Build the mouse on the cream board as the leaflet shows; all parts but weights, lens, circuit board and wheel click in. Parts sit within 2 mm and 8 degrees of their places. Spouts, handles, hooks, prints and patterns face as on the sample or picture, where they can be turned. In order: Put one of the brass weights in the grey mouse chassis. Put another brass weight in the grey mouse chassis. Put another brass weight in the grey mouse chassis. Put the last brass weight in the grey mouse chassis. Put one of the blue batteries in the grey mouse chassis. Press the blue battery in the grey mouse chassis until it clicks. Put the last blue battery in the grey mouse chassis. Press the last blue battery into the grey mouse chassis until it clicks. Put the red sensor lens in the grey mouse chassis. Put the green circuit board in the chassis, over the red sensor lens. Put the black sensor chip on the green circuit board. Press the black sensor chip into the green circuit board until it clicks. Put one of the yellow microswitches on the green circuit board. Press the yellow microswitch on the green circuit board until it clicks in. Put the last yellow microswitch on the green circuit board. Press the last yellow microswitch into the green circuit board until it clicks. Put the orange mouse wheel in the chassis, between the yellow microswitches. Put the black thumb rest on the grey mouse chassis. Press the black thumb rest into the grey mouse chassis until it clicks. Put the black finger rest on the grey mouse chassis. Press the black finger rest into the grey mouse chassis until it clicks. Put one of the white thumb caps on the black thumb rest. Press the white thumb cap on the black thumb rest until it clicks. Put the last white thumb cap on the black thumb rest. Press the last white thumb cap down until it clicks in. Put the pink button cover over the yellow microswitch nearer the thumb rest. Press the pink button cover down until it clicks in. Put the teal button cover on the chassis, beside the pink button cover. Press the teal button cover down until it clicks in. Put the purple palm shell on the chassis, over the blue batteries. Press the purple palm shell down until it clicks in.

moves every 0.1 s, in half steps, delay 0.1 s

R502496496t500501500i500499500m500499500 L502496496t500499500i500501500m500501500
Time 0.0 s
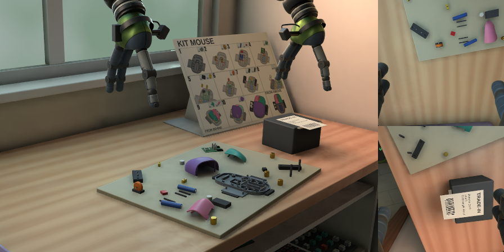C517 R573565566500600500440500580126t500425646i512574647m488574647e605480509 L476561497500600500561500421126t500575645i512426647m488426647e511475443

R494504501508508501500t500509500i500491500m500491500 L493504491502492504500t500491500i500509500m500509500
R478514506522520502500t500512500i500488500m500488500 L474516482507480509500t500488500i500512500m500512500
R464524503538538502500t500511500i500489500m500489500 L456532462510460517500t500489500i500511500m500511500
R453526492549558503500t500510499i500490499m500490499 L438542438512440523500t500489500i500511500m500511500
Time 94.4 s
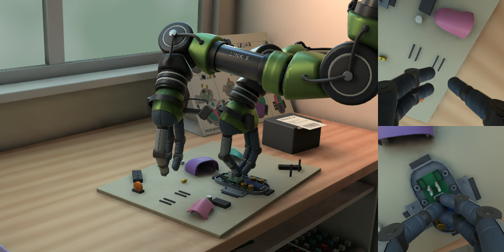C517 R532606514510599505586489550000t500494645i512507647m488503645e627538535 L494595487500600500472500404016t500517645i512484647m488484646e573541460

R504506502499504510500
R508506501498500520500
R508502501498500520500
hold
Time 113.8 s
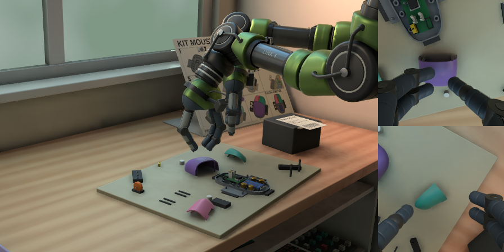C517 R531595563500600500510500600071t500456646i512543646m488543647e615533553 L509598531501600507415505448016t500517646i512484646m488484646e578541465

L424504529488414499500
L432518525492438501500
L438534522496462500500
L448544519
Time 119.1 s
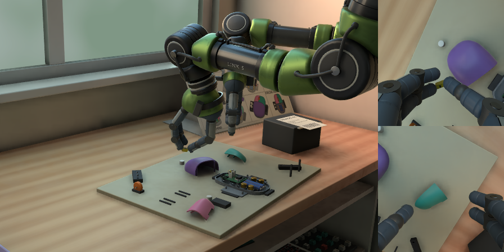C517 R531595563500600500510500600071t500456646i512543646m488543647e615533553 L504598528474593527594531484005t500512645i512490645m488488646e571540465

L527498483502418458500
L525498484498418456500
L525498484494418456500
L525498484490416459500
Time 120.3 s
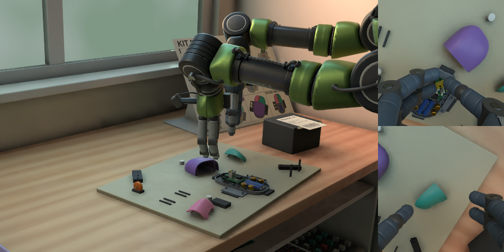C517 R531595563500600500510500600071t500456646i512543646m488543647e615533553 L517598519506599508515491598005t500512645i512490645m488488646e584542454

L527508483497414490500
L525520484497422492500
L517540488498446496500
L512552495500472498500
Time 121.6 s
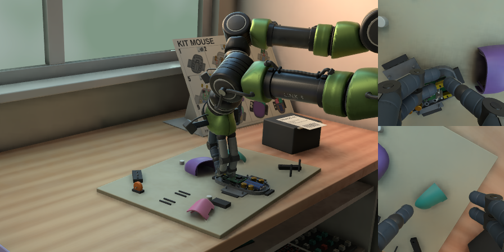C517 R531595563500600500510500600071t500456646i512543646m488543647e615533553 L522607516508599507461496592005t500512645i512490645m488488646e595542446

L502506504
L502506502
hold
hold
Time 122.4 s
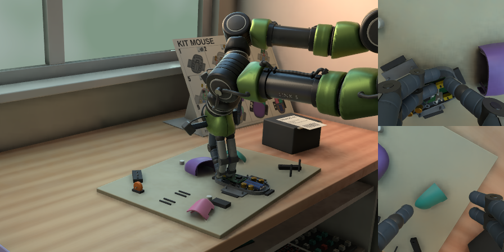C517 R531595563500600500510500600071t500456646i512543646m488543647e615533553 L523608517510599504464500593005t500512645i512490645m488488646e593542448

Lt500503500i500497500m500498500
Lt500503500m500497500
Lt500503500
Lt500502500m500499500
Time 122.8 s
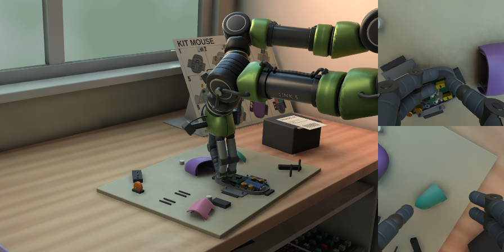C517 R531595563500600500510500600071t500456646i512543646m488543647e615533553 L522608517510599504464500593010t500514646i512488645m488486647e593542448

Li500498501
Lt500501500
Li500498501
L502496500
L502490500
L504482500498500502500
L510476495495500515500
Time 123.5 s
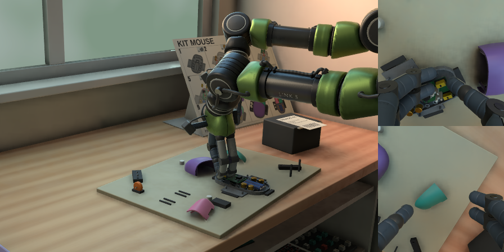C517 R531595563500600500510500600071t500456646i512543646m488543647e615533553 L523608517510599504464500593013t500516646i512486646m488485647e593542448

L515474491489500527500
L521484486487500535500
L523494486487500533500
L517500488492500523500
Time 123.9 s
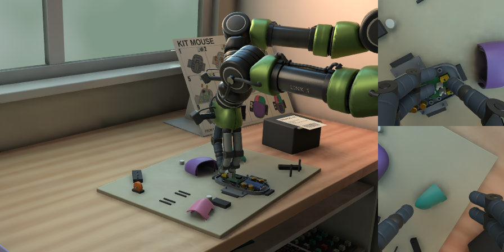C517 R531595563500600500510500600071t500456646i512543646m488543647e615533553 L524604516497600499464500593013t500516646i512486646m488485647e597542443

hold
L502498498498500504500
hold
hold
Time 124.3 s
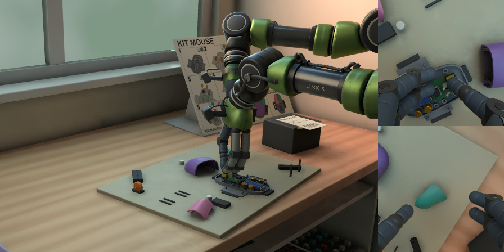C517 R531595563500600500510500600071t500456646i512543646m488543647e614533553 L526604514487599495464500593013t500516646i512486646m488485647e600541440

L502506500500502500500
L502512500500504500500
L502516500
L502518500
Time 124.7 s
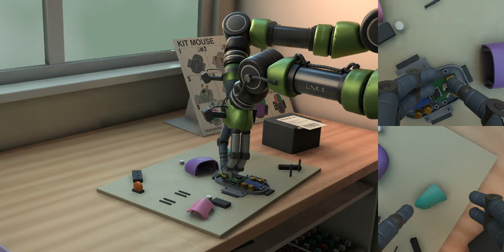C517 R531595563500600500510500600071t500456646i512543646m488543647e615533553 L526605514487599495465500594013t500516646i512486646m488485647e600541440

L502518500
L502518498
L504522496
L504526496t500503501
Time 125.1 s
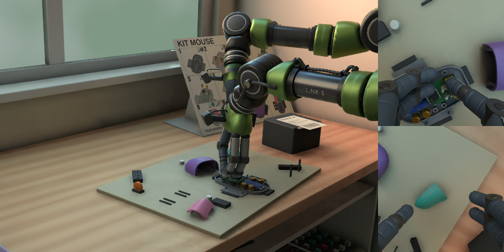C517 R531595563500600500510500600071t500456646i512543646m488543647e614533553 L526607515486599496466499594011t500514644i512486646m488485647e600541440

Lt500504502
L505522493t500505503
L505510491t500507504
L505496491t500508505
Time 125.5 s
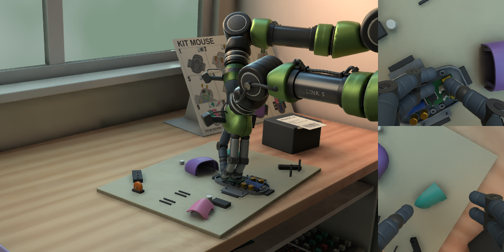C517 R531595563500600500510500600071t500456646i512543646m488543647e614532553 L525608515486599497466498594009t500512643i512486646m488485647e600541440

L503484494t500508505
L502476498t500507504
L502478500t500505502
Lt500499499
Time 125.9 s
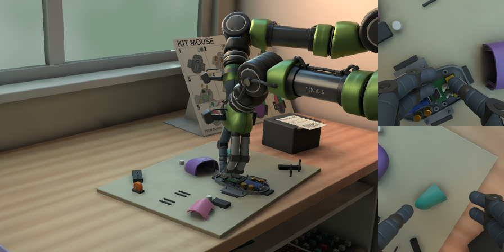C517 R531595563500600500510500600071t500456646i512543646m488543647e614533553 L526606514487599495466500594016t500519648i512486646m488485647e600541440

Lt500496498
hold
hold
L500506498500498500500t500499499
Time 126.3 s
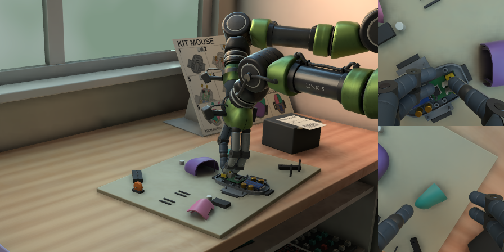C517 R531595563500600500510500600071t500456646i512543646m488543647e615533553 L526604514487599495466500594015t500517646i512486646m488485647e600541440

L500512496500494500500
L500518496
L502518498
L502518498
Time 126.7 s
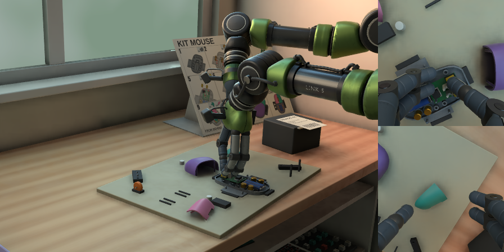C517 R531595563500600500510500600071t500456646i512543646m488543647e614533553 L525606514487599495463500593014t500516646i512486646m488485647e600541440

L504520498
L504524496
L506528495
L505528493t500503502
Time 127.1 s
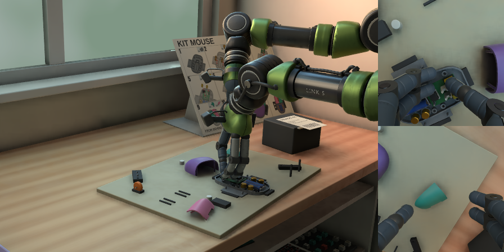C517 R531595563500600500510500600071t500456646i512543646m488543647e614532553 L525607514486599496463499593011t500514644i512486646m488485647e600541440

L505524491t500505503
L505512491t500506504
L505498491t500508505
L505484493t500508505
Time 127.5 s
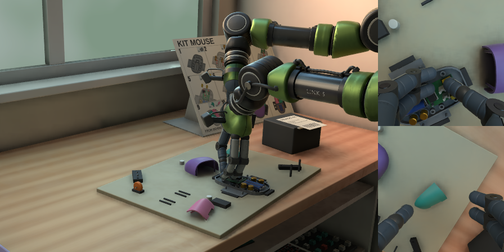C517 R531595563500600500510500600071t500456646i512543646m488543647e614532553 L525608515486599496463498593009t500512643i512486646m488485647e600541440

L504476496t500508504
L502476498
Lt500499499
Lt500496498
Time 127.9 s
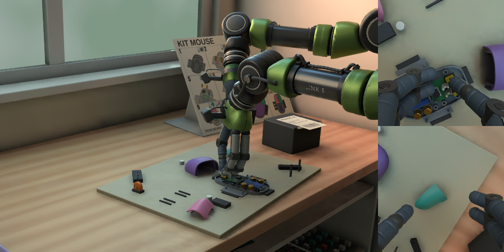C517 R531595563500600500510500600071t500456646i512543646m488543647e614533553 L525605514487599495463500593018t500520648i512486646m488485647e600541439

L502498500
hold
hold
hold
L484480496t500496499i500501500m500502500
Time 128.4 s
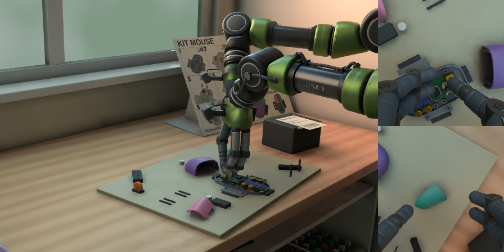C517 R531595563500600500510500600071t500456646i512543646m488543647e614533553 L525604514487599495463500593014t500517646i512486646m488485647e600541440

L461464488500502498500t500493497i500504498m500505498
L428460481495512488500t500497498i500502499m500502499
L405470475490522477500t500501500i500501500m500501500
L389482472487532467500i500499501m500499501
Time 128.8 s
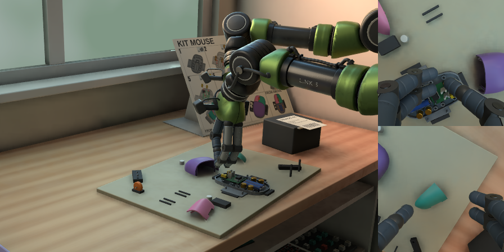C517 R531595563500600500510500600071t500456646i512543646m488543647e615533553 L520600512489599494465502594006t500512644i512488645m488488646e598542443

L383492471486536461500m500499501
L381496469488538459500
L383498469490538459500
L393500470492534461500
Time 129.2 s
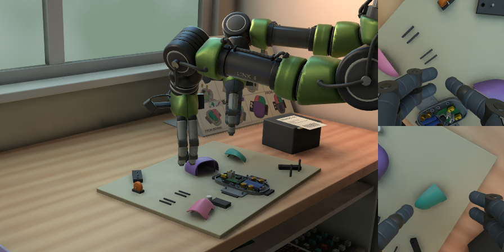C517 R531595563500600500510500600071t500456646i512543646m488543647e615533553 L500598507509599487486514598010t500514645i512487646m488487647e575541458

L407504475495528466500
L428514479498518478500
L448522485
L473520490
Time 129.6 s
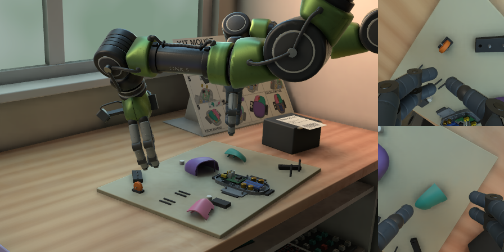C517 R531595563500600500510500600071t500456646i512543646m488543647e615533553 L483599502527594480508518598010t500514645i512487646m488487647e547532466

hold
hold
hold
hold
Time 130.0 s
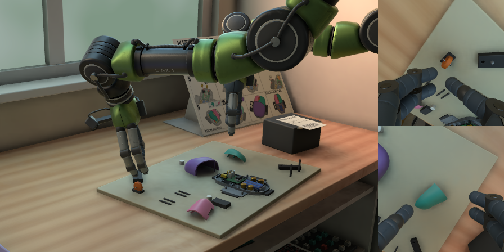C517 R531595563500600500510500600071t500456646i512543646m488543647e615533553 L479602501528594480509518598010t500514645i512487646m488487647e542529467

L502518502
L502534502
L502538502
L502528502
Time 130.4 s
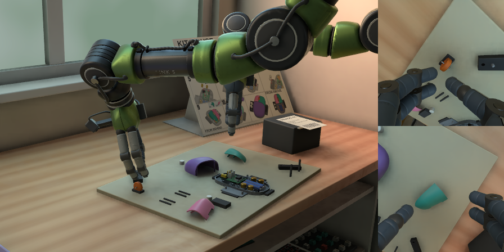C517 R531595563500600500510500600071t500456646i512543646m488543647e615533553 L479605501528594480509518598010t500514645i512487646m488487647e542529467

L502514500
hold
hold
hold
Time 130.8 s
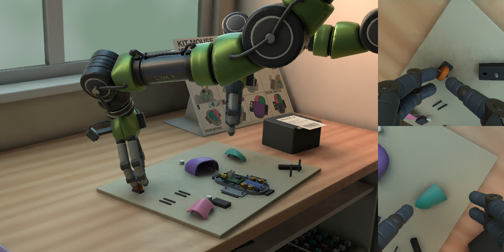C517 R531595563500600500510500600071t500456646i512543646m488543647e615533553 L479609501528594480509518598010t500514645i512487646m488487647e541528468

hold
Lt500496500i500504500m500505500
hold
Li500504500m500505500
Lt500496500i500505500m500505500
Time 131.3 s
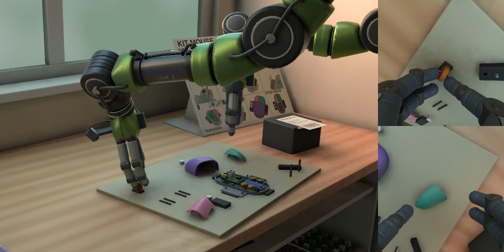C517 R531595563500600500510500600071t500456646i512543646m488543647e615533553 L479609501527594480509518598004t500511645i512490646m488491647e541528468

Lt500496500i500505500m500505500
Lt500498500i500502500
Lt500499499i500502499m500501499
hold
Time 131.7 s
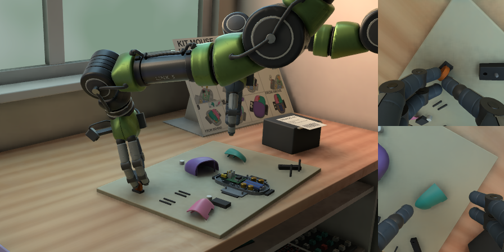C517 R531595563500600500510500600071t500456646i512543646m488543647e615533553 L479609501527594480509518598000t500509646i512491647m488496647e541528468

Lt500497499i500504498m500502499
Li500504499
hold
hold
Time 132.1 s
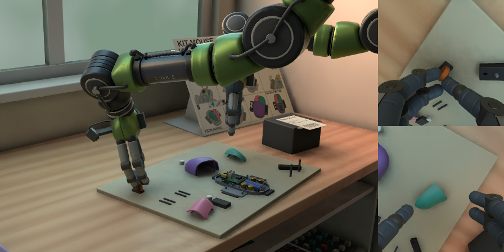C517 R531595563500600500510500600071t500456646i512543646m488543647e615533553 L479609501527594480509518598000t500509645i512492647m488497646e541528468

hold
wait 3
L504494502
L504484500
L506464501
